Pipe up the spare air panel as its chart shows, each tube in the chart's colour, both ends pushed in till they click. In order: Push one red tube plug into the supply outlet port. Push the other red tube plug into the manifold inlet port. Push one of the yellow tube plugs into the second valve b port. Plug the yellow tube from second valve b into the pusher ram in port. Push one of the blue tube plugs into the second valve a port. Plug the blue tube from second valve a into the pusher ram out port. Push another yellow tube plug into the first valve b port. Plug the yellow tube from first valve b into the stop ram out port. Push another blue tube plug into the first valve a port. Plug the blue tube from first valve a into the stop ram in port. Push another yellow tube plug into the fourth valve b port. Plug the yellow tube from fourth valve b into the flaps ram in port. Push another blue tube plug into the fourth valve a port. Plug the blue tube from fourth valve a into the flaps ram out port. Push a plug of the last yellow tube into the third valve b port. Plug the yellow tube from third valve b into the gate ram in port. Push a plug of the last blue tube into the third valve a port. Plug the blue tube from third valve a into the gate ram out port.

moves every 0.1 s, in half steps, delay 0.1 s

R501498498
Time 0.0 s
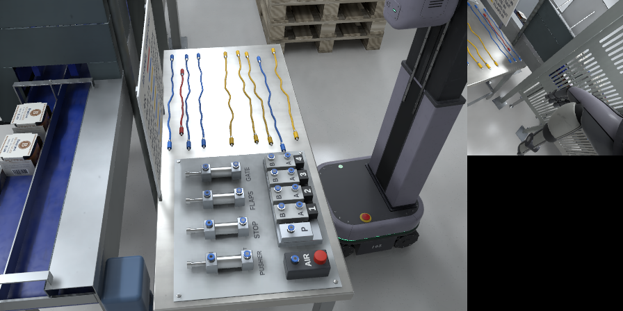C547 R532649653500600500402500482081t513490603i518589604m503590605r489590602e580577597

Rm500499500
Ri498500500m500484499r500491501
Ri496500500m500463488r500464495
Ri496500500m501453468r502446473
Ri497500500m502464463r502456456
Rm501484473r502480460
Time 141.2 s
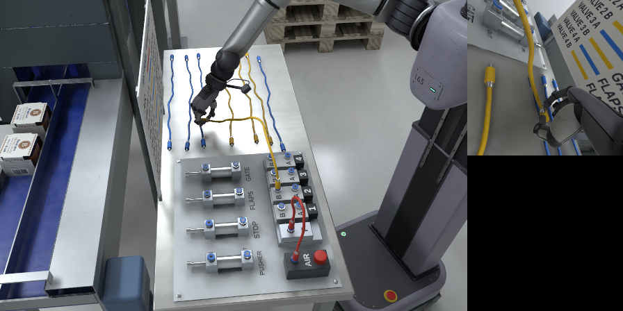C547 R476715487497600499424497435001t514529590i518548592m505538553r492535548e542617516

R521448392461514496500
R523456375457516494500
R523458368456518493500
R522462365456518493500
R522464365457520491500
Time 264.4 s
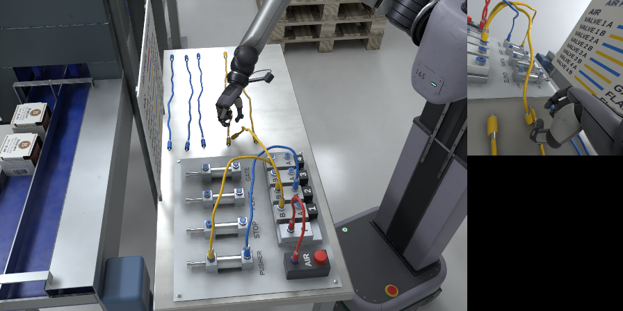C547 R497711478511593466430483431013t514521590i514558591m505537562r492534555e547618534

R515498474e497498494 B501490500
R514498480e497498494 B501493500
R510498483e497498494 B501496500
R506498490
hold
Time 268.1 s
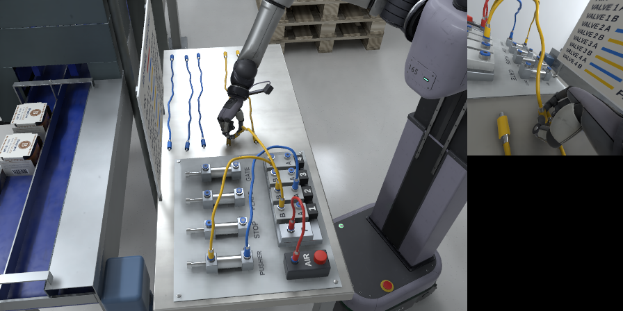C547 R498718474517591462429485432002t514527590i515549592m505537554r492534549e543623532

R506444453
R507444423
R508446398498500499500m500501499r500501499
R509454380491506492500e487494463
R508460373482514487500e485518470
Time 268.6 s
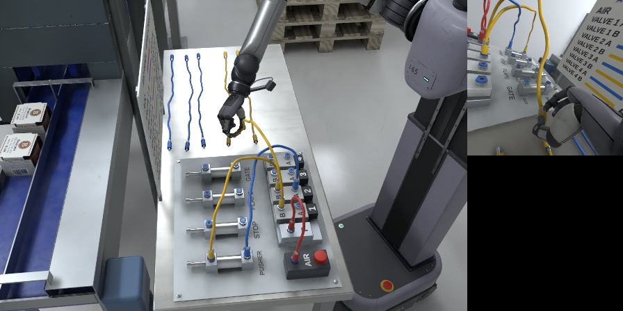C547 R499708461517591461428484432003t514527590i515549592m505538553r492536547e542618528

R508468369476520482500e485544482
R508474369473522480500t501507497i501492496e486582497
R508480389476520482500t502509496i502491495
R502484420481516485500t501510495i502490494
R499488446485514489500t501512494i502489493
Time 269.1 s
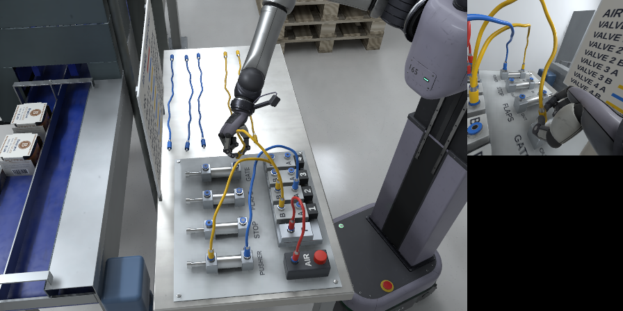C547 R501703435522581446419484444003t515527590i515548592m505538553r492536547e540631527

R495488456489512491500t502513493i503487492
R496492454489512491500
R497490436486516488500t502513494i499487492
R502492409482520483500t503514493
R503496386478522478500t502510496i502490495e504596433
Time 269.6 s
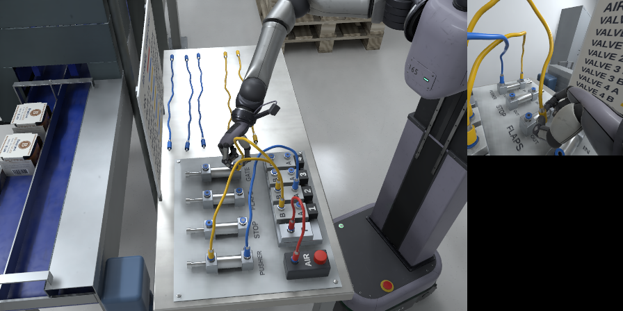C547 R501701424523574437413487452003t514528590i516548592m505538553r492536547e540647525

R504498376477522475500t502508496i501492495
R506502381479516476500t502510495i501490494
R509504392484510479500t502511494i501489493
R509510413490506485500t502513494i501488492
R507520435t502514493i500487491
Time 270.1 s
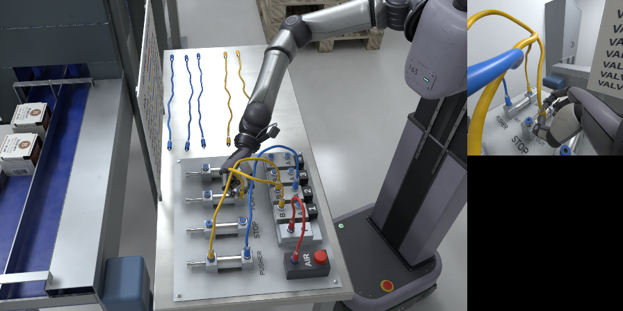C547 R502700401526561425407496464003t514528590i518548592m505538553r492536547e540658508

R505522459
Rt502512494i502488493
R502506492499500502500t502508497i502492496
Rt502507497i501493496
hold
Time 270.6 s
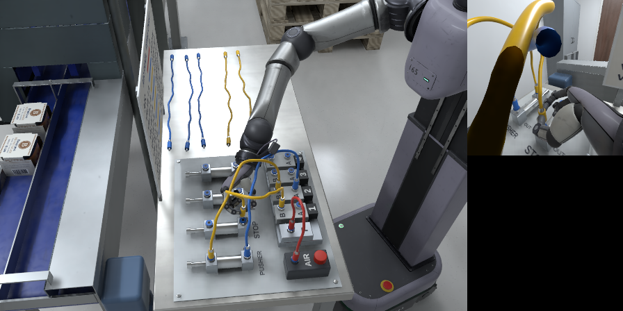C547 R502704395527559424406498465003t514528590i518548592m505538553r492536547e541660503

hold
Ri500492496
Ri500492495
Rt501508496
hold
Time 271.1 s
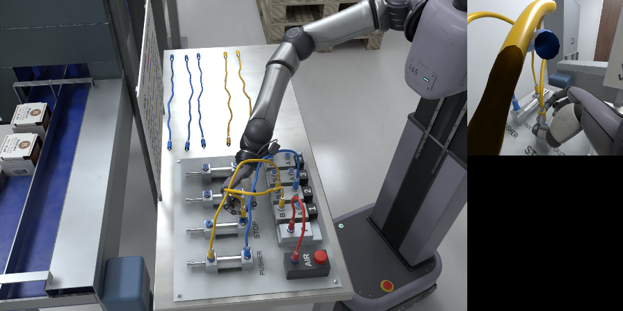C547 R502704395527559424407497465003t515527591i515548592m505538553r492536547e541660503

hold
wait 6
R504506498501500503500
R504514498501500505500
R504516498
R501514498
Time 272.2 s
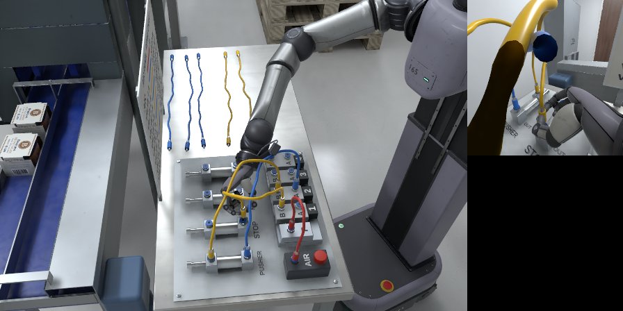C547 R503705395526560424407496464003t515527591i515548592m505538553r492536547e542661502

R501512498
R503514499
R504516500
R504520500t501510496i502490495
R503518499t500511495i502489493
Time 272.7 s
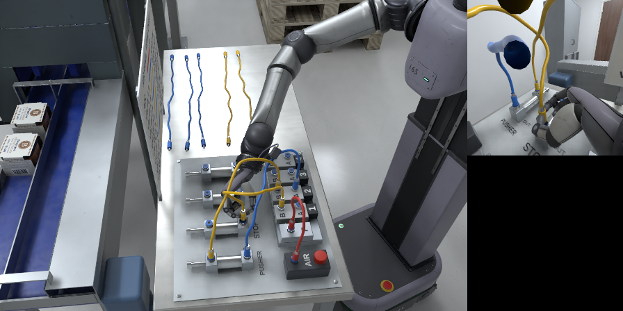C547 R502707395526560424407495464003t516527590i515548592m505538553r492536547e542662502

Rt500512495i502488493
Rt500513494i501486492
Rt500515493i499487492
Ri499486491
hold
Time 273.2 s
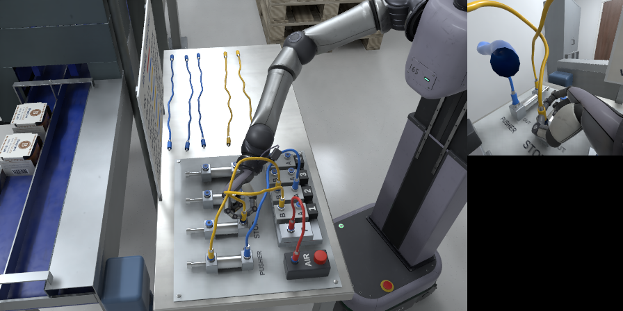C547 R503708394526560424407495464003t515528590i516548592m505538553r492536547e542662501

hold
hold
R504504498500500500500t500508497i501492496
R504500498t500499500i499500500
R504498498t500498500i500501500
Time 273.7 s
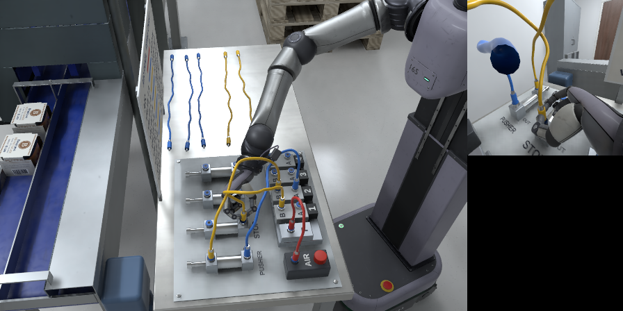C547 R503708395526560424407495464003t516528590i517548592m505538553r492536547e542662501

R504496498t500497500i500503500
R504490498498500496500t500496500i500504500
R504482498492500493500t500496500
R504474498490500490500t500499500e494486506
R504474498490500490500t499500500i499502499m500499503r500499503e493484505
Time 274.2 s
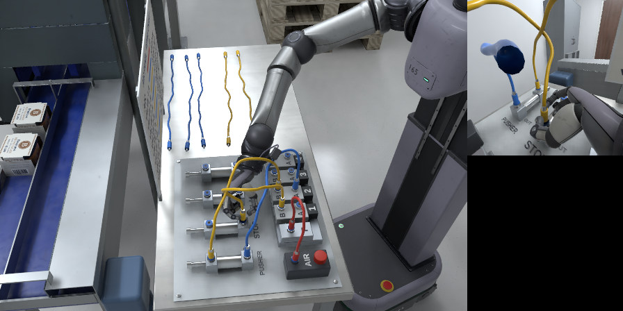C547 R503706394528557423407497464010t516523590i516553592m505538553r492536547e542661502

R504480498493500492500t499501500m500500505r500499504e495488504
Ri499501500m500500505r500499504
Rm500500505r500499505
Rt499500500i499500500m500499504r500499504
Rm500499504r500499503
